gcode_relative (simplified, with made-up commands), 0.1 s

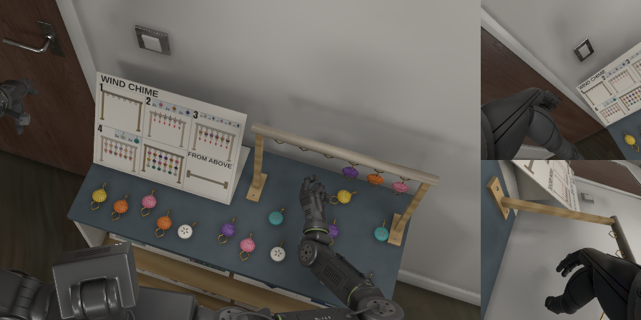R 543 -369 902, 83 -39 -40, 55 69 47, 42, tips 13 12 104, 20 67 105, 5 67 105, -8 34 55, -18 33 50. L 478 308 1237, 0 0 -100, -100 0 0, 81, tips 13 10 103, 18 -89 104, 3 -90 105, -11 -90 102, -24 -88 86. Base. Camera -169 -264 2455, 44 7 -90, 15 -99 0

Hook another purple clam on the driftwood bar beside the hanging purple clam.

T1 G91 G1 X3.4 Y-4.3 Z-10.6 A2.9 B2.7 C-0.9 S42.7
